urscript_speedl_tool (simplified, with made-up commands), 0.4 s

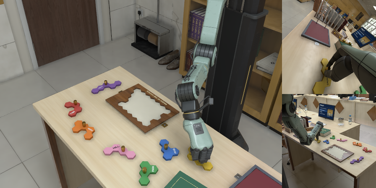R 220 910 793, 0 100 0, 29 0 -96, 1, tips 19 42 148, 21 72 150, 8 52 86, -14 49 76. Camera 940, -1 60 80, 100 1 0

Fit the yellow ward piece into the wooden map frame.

speedl(in_tool([-0.023, -0.076, -0.062, 0.00, -0.01, 0.02]), a=5)
rq_move(255)
set_thumb([0.000, 0.000, 0.000])
set_index([0.000, 0.000, 0.000])
set_middle([0.000, 0.002, -0.015])
set_ring([0.000, 0.003, -0.011])
